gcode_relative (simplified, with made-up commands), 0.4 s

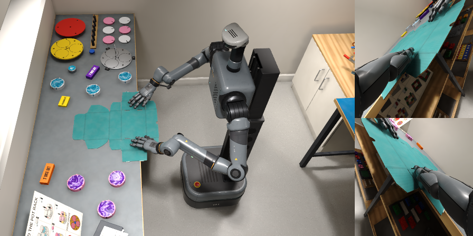R 488 -186 818, 18 12 -98, 81 55 21, 28, tips 58 103 74, 33 143 96, 6 153 99, -22 145 96. L 486 165 819, 18 -12 -98, -80 56 -22, 29, tips 58 -103 74, 33 -143 97, 6 -154 101, -22 -144 97. Base. Camera 523 1170 2408, -11 -61 -79, -99 11 5

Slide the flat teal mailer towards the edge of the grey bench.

T1 G91 G1 X11.5 Y-7.7 Z46.9 A3.2 B2.4 C-1.4 S25.3
T1 M100 (index) -0.1 -0.7 1.4
T1 M100 (middle) 0.0 -1.0 2.7
T2 G91 G1 X-1.1 Y-2.7 Z27.1 A-0.3 B-0.3 C0.2 S24.2
T2 M100 (index) -0.1 -0.6 -1.9
T2 M100 (middle) 0.0 1.2 0.9
T2 M100 (ring) 0.1 -0.3 -1.5
